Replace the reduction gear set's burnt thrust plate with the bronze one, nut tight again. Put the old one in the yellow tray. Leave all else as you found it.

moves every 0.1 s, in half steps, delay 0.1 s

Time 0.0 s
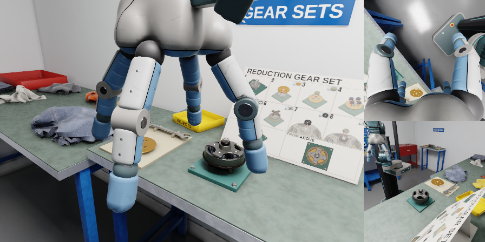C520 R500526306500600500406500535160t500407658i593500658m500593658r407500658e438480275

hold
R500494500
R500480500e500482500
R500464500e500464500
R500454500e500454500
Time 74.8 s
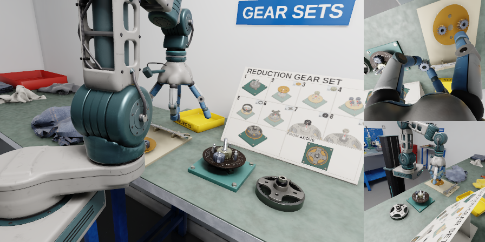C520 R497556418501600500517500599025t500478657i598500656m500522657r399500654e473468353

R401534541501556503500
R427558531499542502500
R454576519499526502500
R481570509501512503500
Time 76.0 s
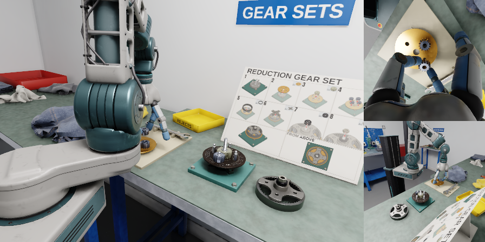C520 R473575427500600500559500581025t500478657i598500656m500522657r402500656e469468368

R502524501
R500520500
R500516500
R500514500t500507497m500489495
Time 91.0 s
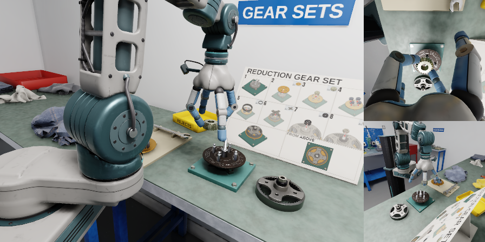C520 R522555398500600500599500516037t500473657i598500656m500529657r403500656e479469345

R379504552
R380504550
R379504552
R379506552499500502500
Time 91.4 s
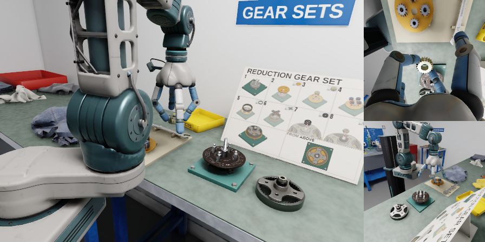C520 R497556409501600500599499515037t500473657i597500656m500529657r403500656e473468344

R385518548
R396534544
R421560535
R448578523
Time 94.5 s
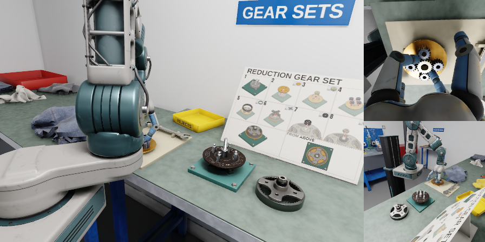C520 R469581421500600500599500514037t500473657i597500656m500529657r403500656e470469366

Rt500497500m500503500
Rt500497500m500503500
hold
hold
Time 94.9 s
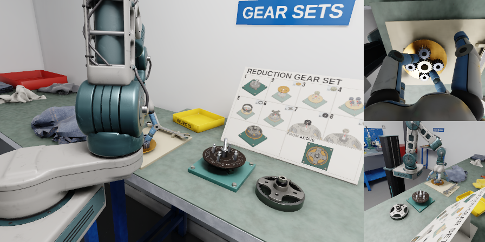C520 R469581421500600500599500514043t500470657i597500656m500532658r403500656e470469366

hold
Rt500499500i509500495r491500496
Rt500498500i515500491r482500490
Ri515500491r482500489
Ri514500490r486500490
Ri511500492r488500491
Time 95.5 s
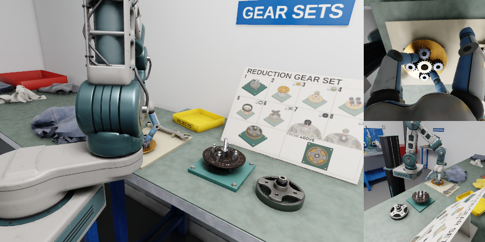C520 R469581421500600500599500514046t500467657i609500649m500533658r389500648e470469366

Ri509500493r491500493
R500494500
R500484500i505500496
R500470500i504500497r499500499
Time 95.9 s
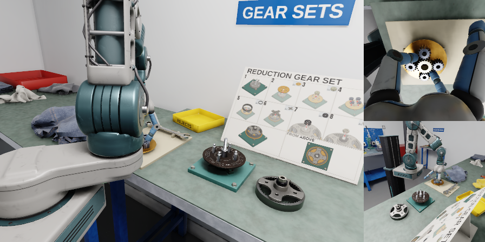C520 R469581421500600500599500514047t500467657i620500641m500533658r377500639e470469366

R500456500
R500456500
R500464500
R500478500
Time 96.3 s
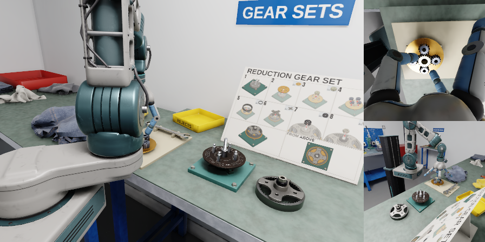C520 R469573421500600500599500514047t500467657i624500638m500533658r376500638e470468360

hold
R500498500
hold
hold
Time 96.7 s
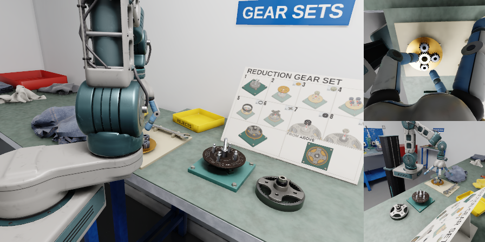C520 R469570421500600500599500514047t500467657i624500638m500533658r376500638e470468358

Rt500497501i498500501m500503501r501500501
Rt500482505i491500507m500518505r508500507
Rt500461505i481500514m500536505r519500514
Rt500449500i475500516m500551500r526500516
Rt500460496i477500513m500546495r523500513
Rt500476494r515500507
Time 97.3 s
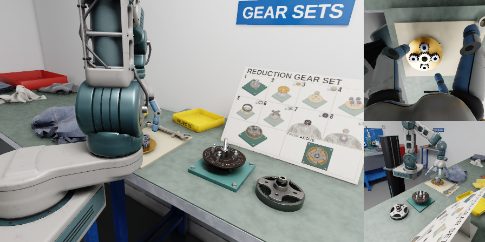C520 R469570421500600500599500514114t500431663i609500650m500564663r392500650e470468358

Rm500514496
hold
hold
R500482500t500512500i487500500m500488500r513500500
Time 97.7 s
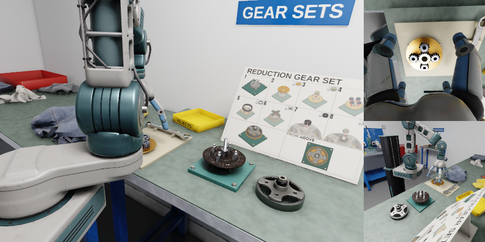C520 R469570421500600500599500514160t500407657i594500657m500593658r406500657e470468358

R505462498t500513500
R527444488500502500500t500512500i488500500m500489500r512500500e511500461
R554440478500506500500t500502501i497500501m500498501r503500501
R584454463500510500500t500508501i487500502m500488502r513500502
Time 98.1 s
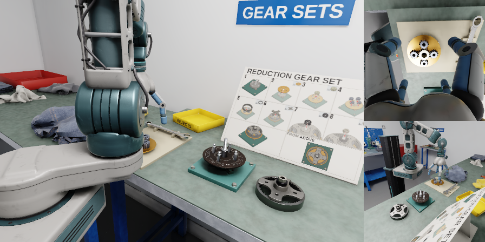C520 R471563420500600500599500513143t500420657i582500657m500581658r418500657e471468354

R604474456500510500500t500502500i496500500m500498500r503500500
R615490452500510500500t500508500i488500501m500489501r511500501
R620498450498512499500t500497499i504500498m500503498r496500498
R620500450498512499500i504500499r496500499
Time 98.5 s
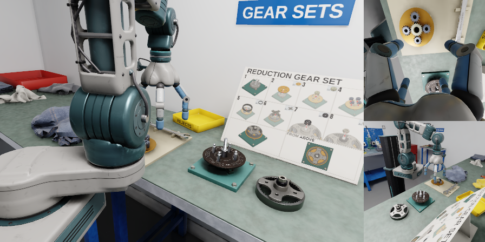C520 R492556411500600501600500506132t500425658i574500658m500575659r425500659e472468345

R618500450498512499500i506500499
R618500450501512498500
R616504451501512498500
R604516456499510497500e544508509
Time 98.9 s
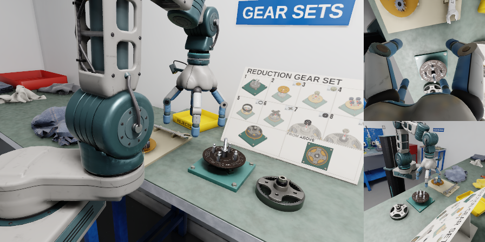C520 R517556400499600500600501498137t500422657i578500658m500578657r422500658e477468345

R588530464499508497500
R555552479
R526570492501504498500
R507568499
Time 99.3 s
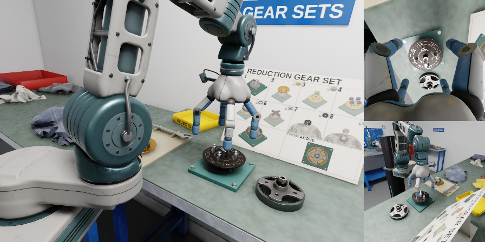C520 R535562393499600500600501492138t500422657i578500658m500578657r422500658e486470348

R500554500
R497540501
R497530503t500505500i496500500m500495500r504500500
R497516501
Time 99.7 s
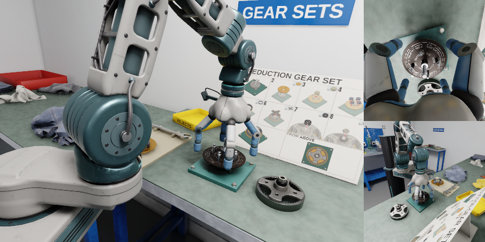C520 R536575392500600500600500491138t500422657i578500658m500578657r422500658e490472351

Rt500505500i496500500m500495500r504500500
R500500500t500505500i495500500m500495500r504500500
Rt500505500i495500500m500495500r504500500
Rt500505500i495500500m500495500r505500500
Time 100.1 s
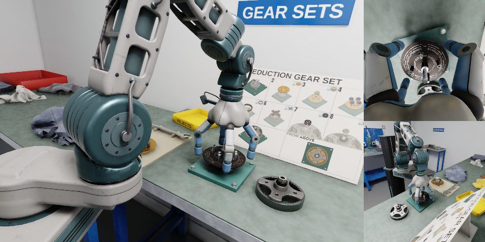C520 R536577392500600500600500491127t500428657i574500658m500573657r426500658e491472352

Rt500505500i495500500m500495500r505500500
Rt500505500i495500500m500495500r505500500
Rt500501500i495500500m500494500r505500500
Ri499500500m500499500r505500500
Rt500505500i495500500m500494500r505500500
Rt500508500i492500500m500491500r508500500
Ri491500500
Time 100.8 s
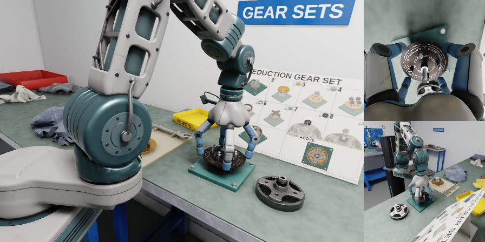C520 R536576392500600501600500491115t500433657i567500657m500567657r433500657e491472352

Rt500507500i490500500m500490500r509500500
Rt500508500i490500500m500490500r511500500
Rt500509500i489500500m500489500r512500500
Rt500509499i489500499m500488499r513500499
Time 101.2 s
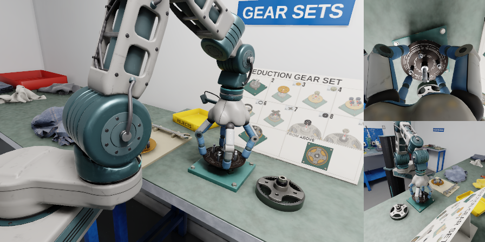C520 R536576392500600501600500491098t500441657i559500657m500558657r439500657e490472352

Rt500509499i487500499m500487499r511500499
Rt500510499i486500499m500486499r513500499
Rt500511499i485500498m500484498r514500498
R500498500t500512499i483500498m500483498r515500498
R500484500t500513499i482500498m500481498r517500498
R500466500t500514499i480500498m500480498r518500498
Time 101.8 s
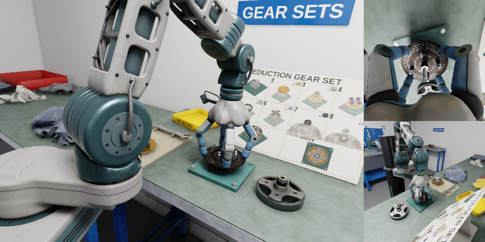C520 R536576392500600500600500491097t500442657i558500657m500558657r442500657e490472352

R500452500t500515498i479500497m500479497r520500497
R500442500i477500496m500477496r521500497
R500430500t500516498i476500496m500476496r522500497
R498430510t500517497i475500495m500474495r524500496
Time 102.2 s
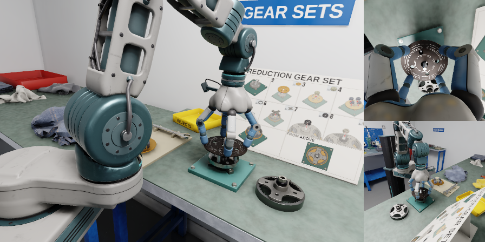C520 R536565392500600501600500491097t500442657i558500658m500558658r442500657e487471349

R491446525t500518497i473500495m500473495r525500496
R486470551
R479490578e510506542
R472502599e514510557
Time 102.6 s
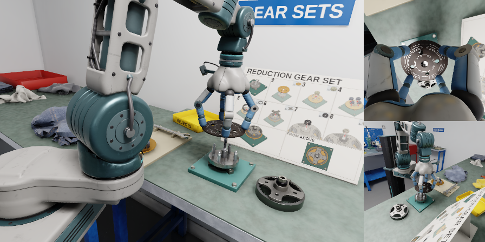C520 R534556400500600501600500491097t500442657i558500658m500558658r442500657e484470350

R468508608e513512569
R467508610e510514577
R469510611e507518578
R471510610e506520581
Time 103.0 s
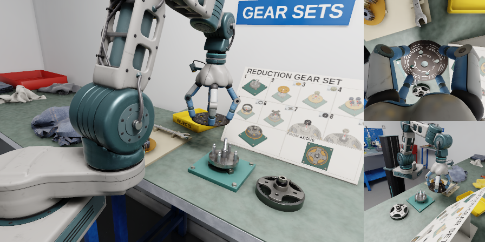C520 R527557422500600500600500491097t500442657i558500658m500558658r442500657e487472364

R473510611e504522585
R475508611e505528588
R479510613
R488510613
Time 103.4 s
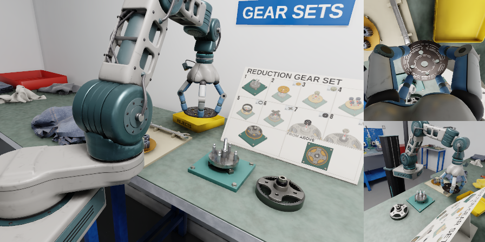C520 R522560446500600500600500491097t500442657i558500658m500558658r442500657e488477382

R494510613
R503512613
R514516611
R519528600
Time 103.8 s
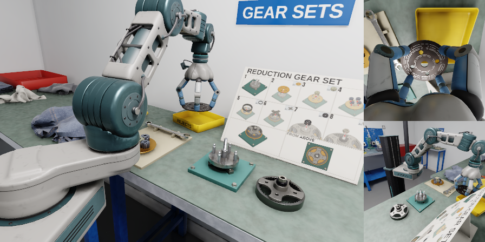C520 R521563470499600500600500491097t500442657i558500658m500558658r442500657e489488403

R516544582
R511552555
R508548527
R505530509
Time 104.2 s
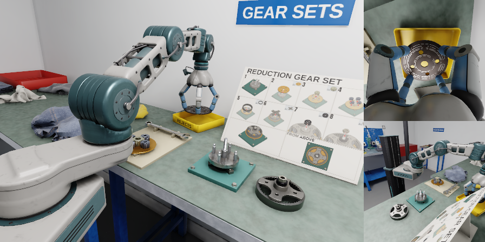C520 R524572485499600500600500491097t500442657i558500658m500558658r442500657e490505421

R504510502
R500500500
hold
hold
